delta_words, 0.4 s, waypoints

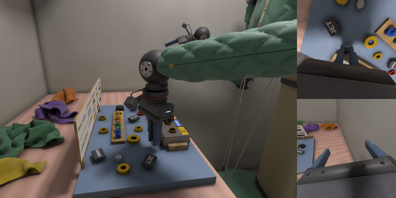R 115 23 1061, -91 37 18, 5 -34 94, 110. L 20 264 432, 0 100 0, -52 0 85, 15. Camera 322, 0 31 95, 100 -1 0

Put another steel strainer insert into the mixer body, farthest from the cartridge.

R right 1 L right 44 up 47 away 27 cw 18 close 3
